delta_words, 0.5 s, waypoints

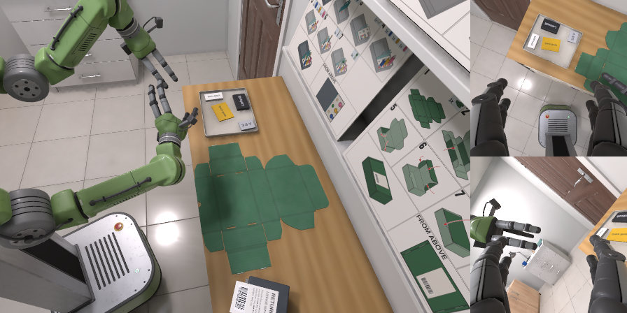R -164 586 634, -5 -3 100, 62 79 5, 126, tips 18 -74 147, 18 74 147, -18 74 147, -18 -74 147. L -222 554 745, 31 93 20, 55 0 -84, 126, tips 18 74 147, 18 -74 147, -18 -74 147, -18 74 147. Base. Camera 862, 3 81 59, 100 -4 0

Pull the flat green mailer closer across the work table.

R left 28 down 27 near 10 tipnear 30 ccw 19 tipright 10t500500500i500500500m500500500r500500500 L right 0t500500500i500500500m500500500r500500500
